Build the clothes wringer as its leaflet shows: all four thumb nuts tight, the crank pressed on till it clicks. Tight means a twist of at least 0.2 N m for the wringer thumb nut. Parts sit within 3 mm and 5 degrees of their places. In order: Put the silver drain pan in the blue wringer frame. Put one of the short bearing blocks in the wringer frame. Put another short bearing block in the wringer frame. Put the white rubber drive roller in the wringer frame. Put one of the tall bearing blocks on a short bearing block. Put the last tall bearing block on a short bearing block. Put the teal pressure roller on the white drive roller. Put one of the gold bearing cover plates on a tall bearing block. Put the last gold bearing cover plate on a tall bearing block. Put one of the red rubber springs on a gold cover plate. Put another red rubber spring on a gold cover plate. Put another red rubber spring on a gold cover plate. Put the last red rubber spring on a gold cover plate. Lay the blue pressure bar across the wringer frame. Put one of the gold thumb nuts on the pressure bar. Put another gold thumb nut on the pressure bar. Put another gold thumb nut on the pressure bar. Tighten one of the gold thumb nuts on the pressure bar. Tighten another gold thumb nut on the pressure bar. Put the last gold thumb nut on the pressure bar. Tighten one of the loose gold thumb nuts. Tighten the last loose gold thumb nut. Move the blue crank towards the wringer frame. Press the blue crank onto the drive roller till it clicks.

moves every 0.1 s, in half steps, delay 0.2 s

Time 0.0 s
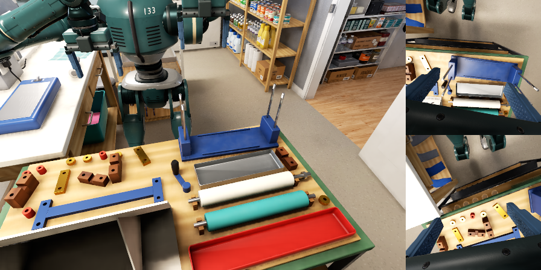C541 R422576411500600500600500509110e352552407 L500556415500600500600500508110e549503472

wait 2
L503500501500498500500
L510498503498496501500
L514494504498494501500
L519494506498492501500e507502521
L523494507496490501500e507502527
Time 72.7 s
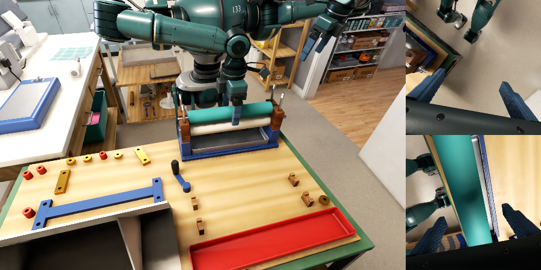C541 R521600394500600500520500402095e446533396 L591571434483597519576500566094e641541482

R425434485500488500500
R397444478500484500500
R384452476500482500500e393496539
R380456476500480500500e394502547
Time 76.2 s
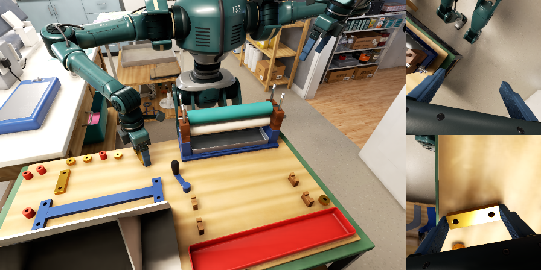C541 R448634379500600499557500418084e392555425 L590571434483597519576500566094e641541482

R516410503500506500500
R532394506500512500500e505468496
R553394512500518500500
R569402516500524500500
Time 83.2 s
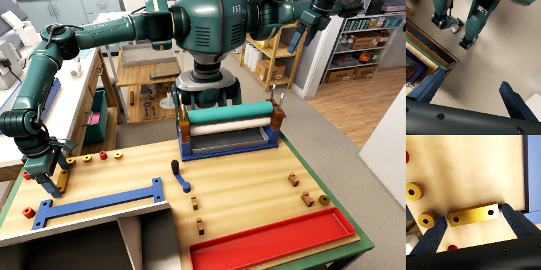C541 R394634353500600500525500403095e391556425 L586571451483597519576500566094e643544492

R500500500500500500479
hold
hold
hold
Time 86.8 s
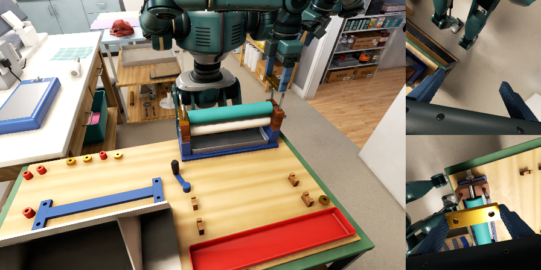C541 R555579402500600499519499402084e479523403 L586571451483597519576500566094e643544492

hold
hold
hold
R511502501501500502500
R520508502
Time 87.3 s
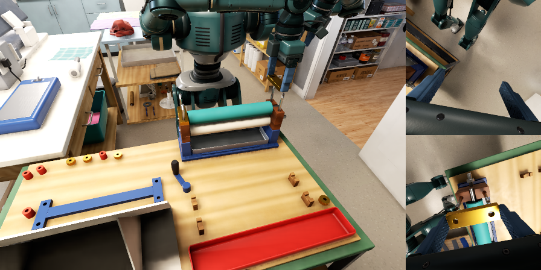C541 R555580402500600499519499402084e479524403 L586571451483597519576500566094e643544492

R518514502
R506514500
R499514498
R497512499
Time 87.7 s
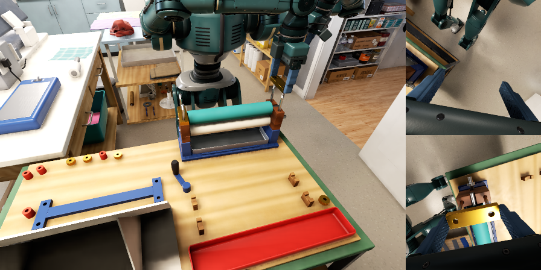C541 R558582402499600499519500402084e482525404 L586571451483597519576500566094e643544492

R500506500
hold
hold
hold
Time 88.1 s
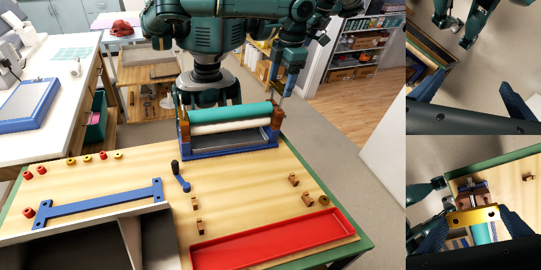C541 R558584402500600499519500402084e482526404 L586571451483597519576500566094e643544492

R500522500
R500546500
R500560500
R500556500
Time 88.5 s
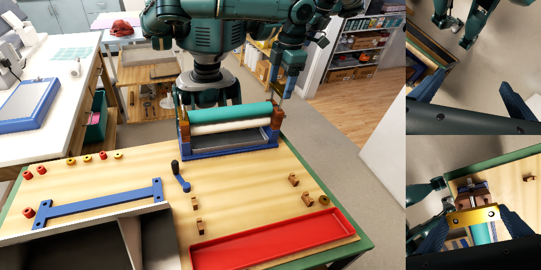C541 R558589402500600499519499402084e482528403 L586571451483597519576500566094e643544492

R501542502
R498526501
R500512500
hold
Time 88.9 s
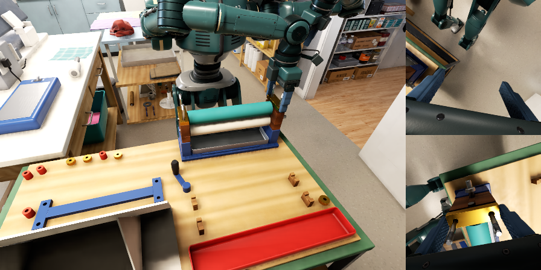C541 R558598402500600499519499402084e483533401 L586571451483597519576500566094e643544492

R500500500
hold
R500500500500500500514
R500500500500500500510
hold
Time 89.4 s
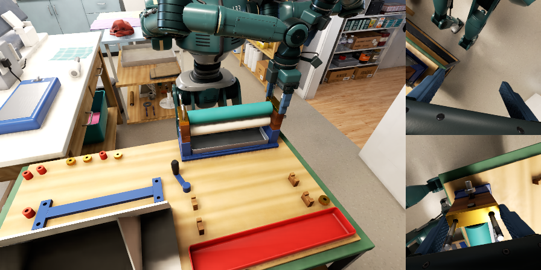C541 R558599402500600500519500402088e483533401 L586571451483597519576500566094e643544492

hold
R498496501
R485474499499502503500
R464450493499508503500
R423452486499516504500
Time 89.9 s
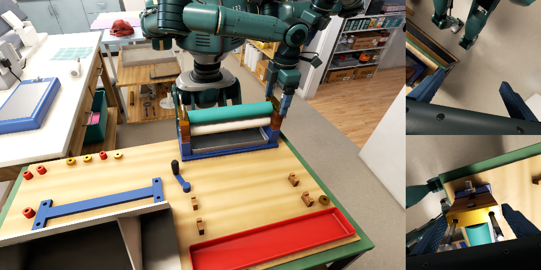C541 R558598402500600499519500402094e482532401 L586571451483597519576500566094e643544492

R383466479500524506500e399462488
R365474476501526508500
R361474478501528510500
R362476480501528510500
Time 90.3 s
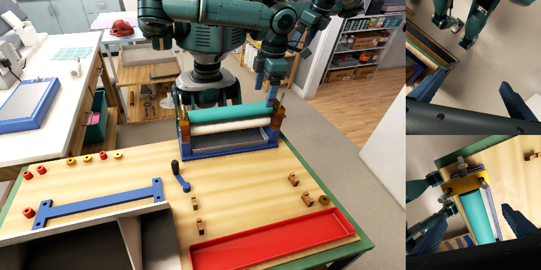C541 R539589398496600499506499400094e462524399 L586571451483597519576500566094e643544492

R361476478501528510500
R361474478501528510500e384490525
R362474480501528510500e389494534
R362474480503528509500e393502539
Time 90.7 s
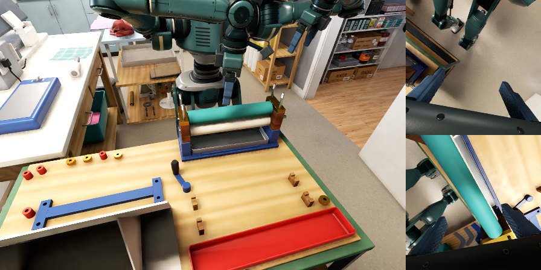C541 R510583393490599501486499401094e437522403 L586571451483597519575500566094e643544492

R359478478503528509500e397510544
R359490478504528511500e404520546
R362506480504528511500e412532545
R371534481505526509500e419544542
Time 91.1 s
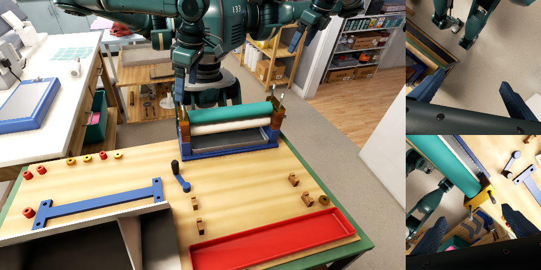C541 R480578389484599504465499406094e414524412 L586571451483597519576500566094e643544492

R379562480504524507500e429552539
R388584481504522507500e442556535
R397594483503520508500e452552533
R402600485503520508500
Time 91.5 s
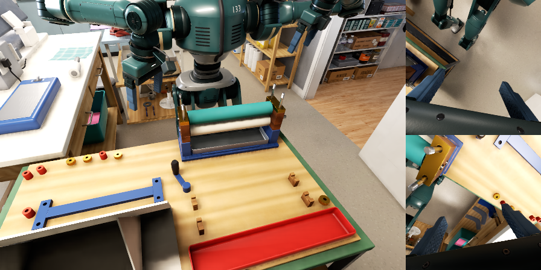C541 R453587384481598511448500414094e399534421 L586571451483597519576500566094e643544492

R402600485504520505500
R400600486504520505500
R404594486502518506500
R418582488502516506500
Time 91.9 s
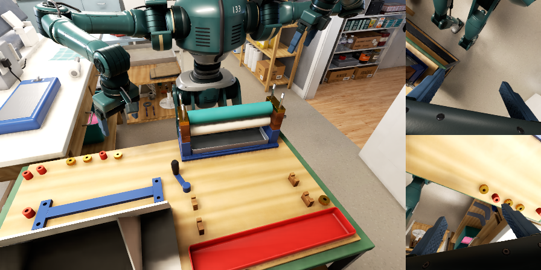C541 R432608381479596517436500423094e391545427 L586571451483597519576500566094e643544492

R437562490503512503500
R464534493501506502500
hold
R500500500
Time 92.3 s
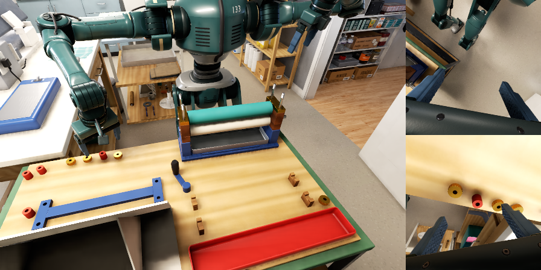C541 R416623379479595522428500430094e389549429 L586571451483597519576500566094e643544492

hold
hold
hold
R502522499500500500460e504512492
R500542500501500502460e506520487
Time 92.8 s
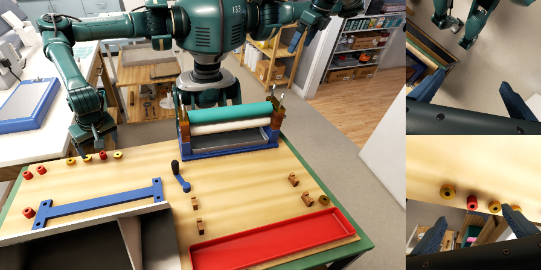C541 R416624379478595521428499430094e389549429 L586571451483597519576500566094e643544492

R500544500501500502460e505518490
R499532498500500500460
R500518500499502498460
R500506500499500498465
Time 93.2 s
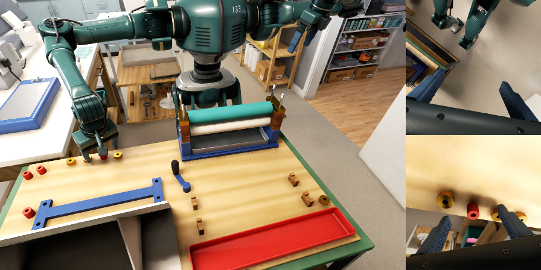C541 R416631379477595522428499430072e390553427 L586571451483597519576500566094e643544492

R500500500
hold
hold
hold
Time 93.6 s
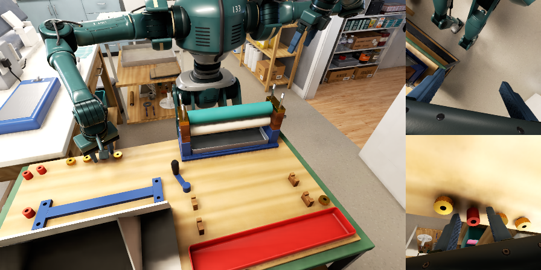C541 R416633378478595521428499430036e390553427 L586571451483597519576500566094e643544492

R500500500500500500479
hold
hold
hold
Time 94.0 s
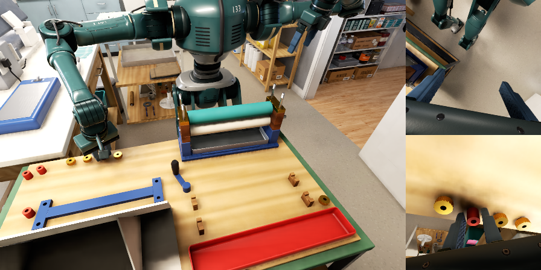C541 R416633378478595521428499430021e390553427 L586571451483597519576500566094e643544492

R500496500
R503470501
R511442501
R534422501500502500500
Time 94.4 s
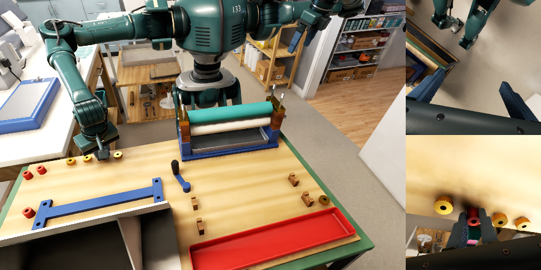C541 R416632378478595521428499430020e390552428 L586571451483597519576500566094e643544492

R559412501
R578408501501502502500
R587410500e530464464
R589410501502502499500e539458459
